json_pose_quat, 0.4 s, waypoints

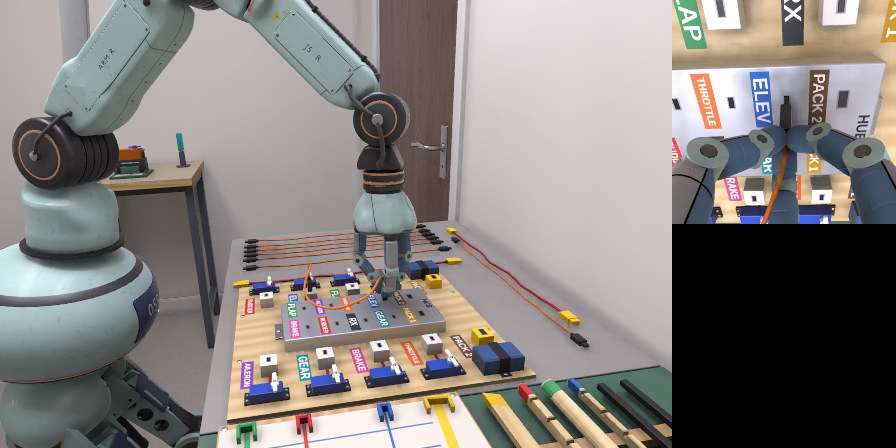R 471 -230 60, 0 -6 -100, 85 -53 3, 1, tips 0 -7 146, 7 6 146, -8 5 147. Base. Camera 302 -831 367, 15 94 -31, 98 -17 -4
{"arm": {"position": [0.471, -0.230, 0.060], "rotation": [0.027, 0.875, 0.483, -0.018], "gripper": 0.001, "thumb": [0.000, -0.007, 0.146], "index": [0.007, 0.006, 0.146], "middle": [-0.008, 0.005, 0.147]}, "base": [0.000, 0.000, 0.000]}

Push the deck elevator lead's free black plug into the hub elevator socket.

{"arm": {"position": [0.470, -0.229, 0.059], "gripper": 0.000, "thumb": [0.000, -0.011, 0.148], "index": [0.005, -0.003, 0.147], "middle": [-0.006, 0.004, 0.147]}, "base": [-0.001, 0.000, 0.000]}
